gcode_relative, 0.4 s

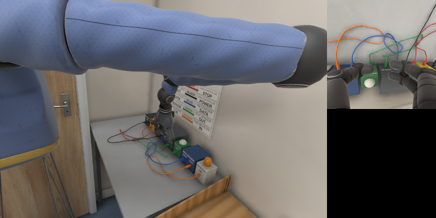R 644 -100 138, 22 18 -96, 13 97 21, 33, tips 0 -29 158, 15 27 160, -15 27 160. Base. Camera 103 -672 612, 62 69 -37, 76 -64 9

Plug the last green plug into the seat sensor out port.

G91 G1 X-6.8 Y28.0 Z61.0 A10.5 B-11.3 C-1.0 S50.6
M100 (thumb) 0.0 -6.5 1.7
M100 (index) 0.0 6.8 2.6
M100 (middle) 0.0 6.9 2.6
